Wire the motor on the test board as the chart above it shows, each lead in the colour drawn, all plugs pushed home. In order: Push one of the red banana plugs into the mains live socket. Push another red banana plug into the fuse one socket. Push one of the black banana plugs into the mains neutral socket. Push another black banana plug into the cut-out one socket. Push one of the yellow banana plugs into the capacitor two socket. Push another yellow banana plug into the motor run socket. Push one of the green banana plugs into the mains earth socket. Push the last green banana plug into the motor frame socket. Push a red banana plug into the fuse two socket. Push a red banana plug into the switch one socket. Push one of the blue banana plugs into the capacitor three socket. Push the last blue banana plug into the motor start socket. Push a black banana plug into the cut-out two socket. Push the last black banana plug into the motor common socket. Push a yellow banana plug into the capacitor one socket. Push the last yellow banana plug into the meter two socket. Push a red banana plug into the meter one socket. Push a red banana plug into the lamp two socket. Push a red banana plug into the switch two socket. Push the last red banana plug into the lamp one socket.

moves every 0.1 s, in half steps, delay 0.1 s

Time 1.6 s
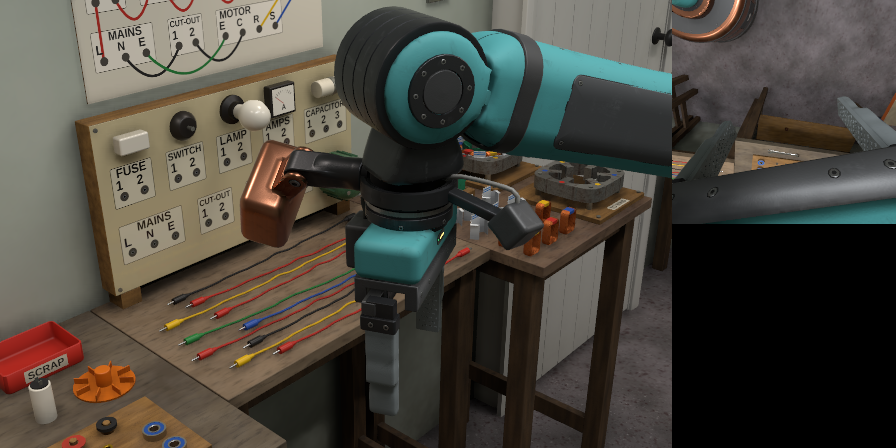C525 R512597383500600500463500407110

B500534500
B500523500
B500512500
hold
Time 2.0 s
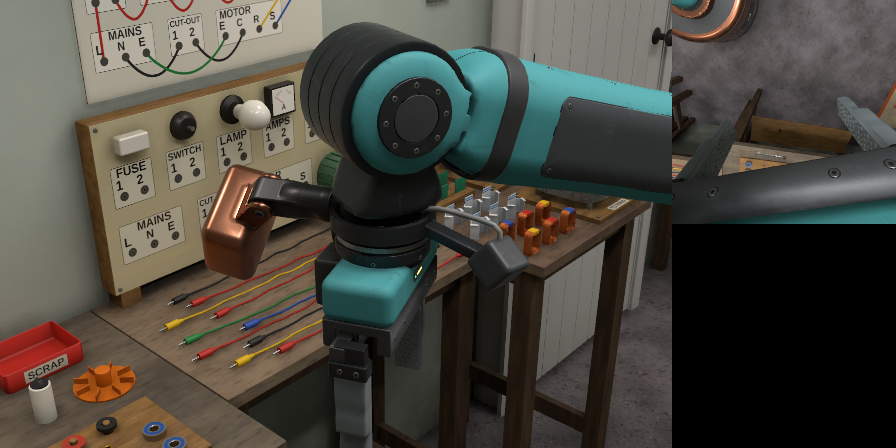C525 R508597371500600500463500407110

hold
hold
hold
hold
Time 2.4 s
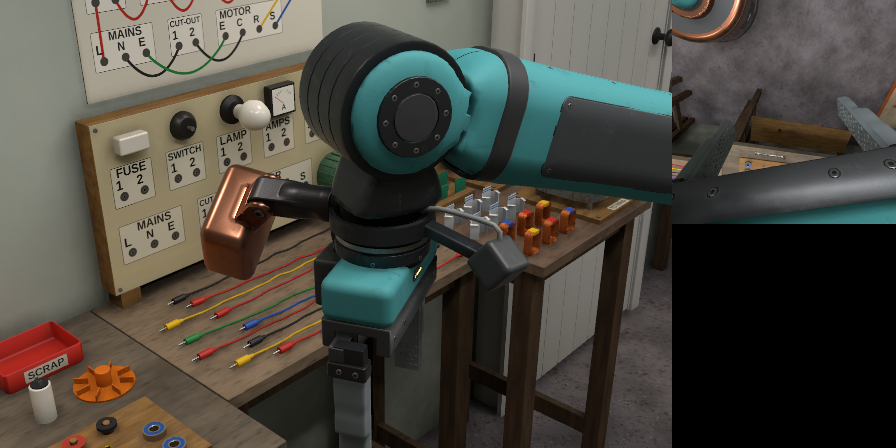C525 R508597371500600500463500407110

hold
R504498511
R504500526501502502500
R505502562502504506500
R507502598504506509500
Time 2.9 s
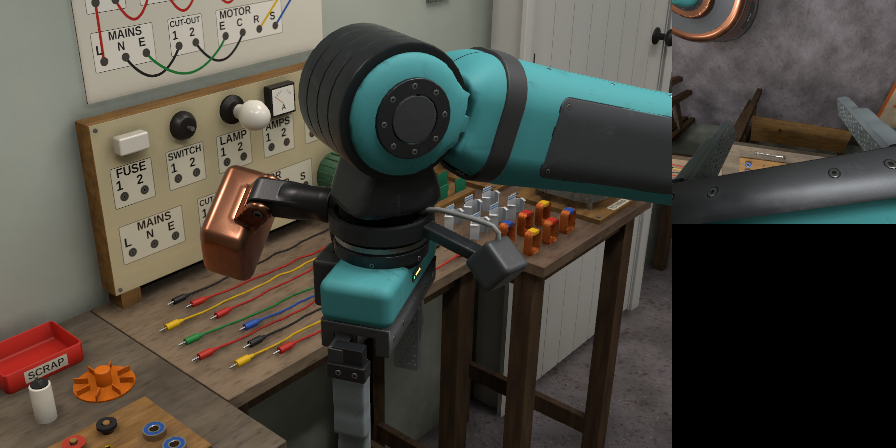C525 R507597373500600500463500407110

R510504634505506513500
R509506653507508517500
R508508661508508518500
R509508663509510518500
